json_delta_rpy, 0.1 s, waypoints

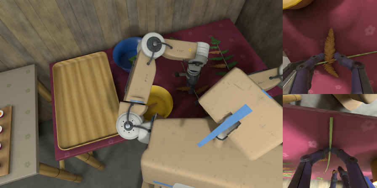R 343 14 17, 34 24 -91, -57 82 0, 0, tips 0 -8 145, 0 7 146. L 395 85 46, -2 -1 -100, 95 30 -2, 23, tips 0 19 146, 0 -21 147. Base. Camera -167 151 949, 45 17 -88, 25 -97 -6

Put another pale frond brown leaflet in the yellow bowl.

{"right": {"position": {"x": 0.0, "y": 0.4, "z": 0.0}, "thumb": {"thumb_x": 0.0, "thumb_y": 11.1, "thumb_z": -5.1}, "index": {"index_x": 0.0, "index_y": -18.8, "index_z": -9.8}}, "left": {"position": {"x": -16.0, "y": 18.4, "z": 37.8}, "rotation": {"roll": 0.1, "pitch": 0.1, "yaw": 0.0}, "grip": 0.07, "thumb": {"thumb_x": 0.0, "thumb_y": -6.9, "thumb_z": -2.4}, "index": {"index_x": 0.0, "index_y": 11.3, "index_z": -3.8}}, "base": {"forward": -0.1, "left": -0.1, "turn_left": 0.0}}
